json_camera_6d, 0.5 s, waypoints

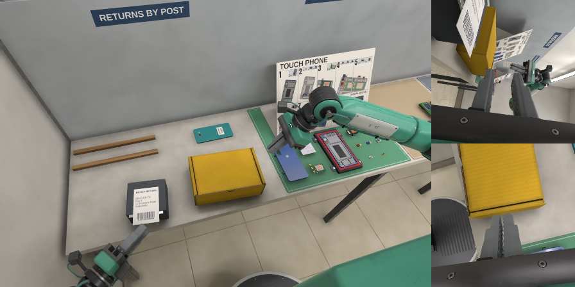R 178 15 803, -52 58 62, -18 -79 58, 3. L -194 233 676, 57 -60 56, 11 -62 -78, 22. Base. Camera 1642, 4 -59 -81
{"right": {"position": [0.178, 0.015, 0.803], "rotation": [-0.833, -0.192, -0.519, -0.182, -0.791, 0.584], "gripper": 0.003}, "left": {"position": [-0.194, 0.233, 0.676], "rotation": [-0.814, -0.506, 0.285, 0.109, -0.615, -0.781], "gripper": 0.022}, "base": [0.000, 0.000, 0.000]}

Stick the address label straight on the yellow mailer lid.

{"right": {"position": [0.178, 0.015, 0.804], "rotation": [-0.833, -0.192, -0.519, -0.182, -0.791, 0.584], "gripper": 0.007}, "left": {"position": [-0.206, 0.236, 0.687], "rotation": [-0.853, -0.433, 0.292, 0.040, -0.611, -0.790], "gripper": 0.022}, "base": [0.000, 0.000, 0.000]}
